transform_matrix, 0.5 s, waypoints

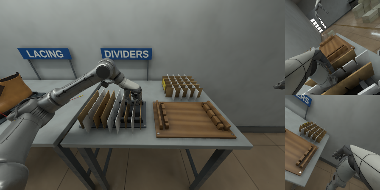R 503 -449 251, 0 0 -100, 100 0 0, 104, tips 9 -10 133, 25 112 135, 7 113 135, -11 113 131. L 580 125 83, 1 -5 -100, -14 99 -5, 2, tips 16 -35 134, 18 -60 134, 7 -47 80, -11 -43 71. Base. Head 9 33. Camera 142 13 439, 82 13 -55, 15 -99 0
right matrix: 0.000 1.000 -0.002 0.503 1.000 0.000 0.001 -0.449 0.001 -0.002 -1.000 0.251; gripper: 0.104; thumb: 0.009 -0.010 0.133; index: 0.025 0.112 0.135; middle: 0.007 0.113 0.135; ring: -0.011 0.113 0.131
left matrix: -0.990 -0.140 0.006 0.580 -0.140 0.989 -0.051 0.125 0.001 -0.051 -0.999 0.083; gripper: 0.002; thumb: 0.016 -0.035 0.134; index: 0.018 -0.060 0.134; middle: 0.007 -0.047 0.080; ring: -0.011 -0.043 0.071
base: 0.000 0.000 0.000
head: 0.153 0.580

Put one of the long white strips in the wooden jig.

right matrix: -0.001 1.000 -0.004 0.503 1.000 0.001 -0.001 -0.450 -0.001 -0.004 -1.000 0.251
left matrix: -0.990 -0.141 0.006 0.580 -0.141 0.989 -0.050 0.124 0.001 -0.050 -0.999 0.081; gripper: 0.004; thumb: 0.016 -0.037 0.135; index: 0.017 -0.064 0.136; middle: 0.006 -0.046 0.081
head: 0.147 0.583
